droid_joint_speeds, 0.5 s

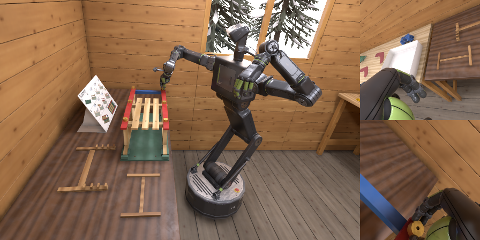R joints 106 71 -112 123 74 -114 151, 350 -403 220, 0 0 -100, -21 -98 0, 20, tips 14 29 124, 24 63 125, 7 65 125, -11 43 56, -22 42 51. L joints 156 82 -109 113 92 -100 38, 365 401 480, 1 1 -100, -99 -17 -1, 33, tips 16 -23 124, 24 -71 126, 7 -71 125, -10 -40 66, -21 -39 60. Torso joints 455. Base. Camera 1077 1041 831, -47 -74 -48, -87 50 7

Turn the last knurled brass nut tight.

[0.00, -0.02, -0.01, -0.05, 0.06, -0.01, 0.08, 0.66, 0.001, -0.012, 0.000, 0.000, 0.013, 0.001, 0.000, 0.010, 0.000, 0.000, -0.003, 0.010, 0.001, -0.008, 0.010, 0.00, 0.00, 0.00, 0.00, 0.00, 0.01, 0.00, 0.66, 0.000, 0.000, 0.000, 0.000, 0.000, 0.000, 0.000, 0.000, 0.000, 0.000, 0.000, 0.000, 0.000, 0.000, 0.000, 0.001, 0.000, 0.000, 0.000]
